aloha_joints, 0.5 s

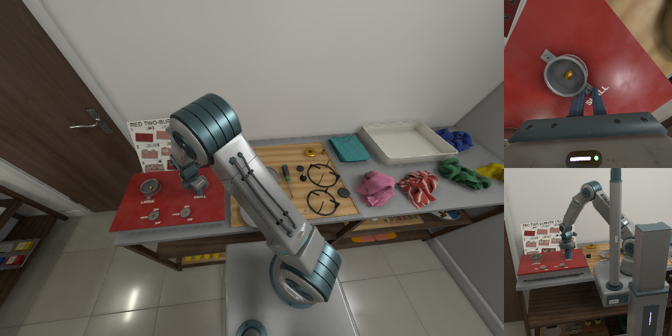R joints -49 39 -6 105 7 36 81, 422 354 91, 0 0 -100, -67 -74 0, 14. Torso joints 554. Base. Camera -1 144 760, 63 -6 -78, -9 -100 0
[-0.850, 0.687, -0.101, 1.827, 0.115, 0.634, 1.413, 0.13, 0.554, 0.000, 0.000, 0.000]

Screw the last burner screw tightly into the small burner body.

[-0.634, 0.681, 0.169, 1.850, -0.172, 0.628, 0.567, 0.12, 0.554, 0.000, 0.000, 0.001]
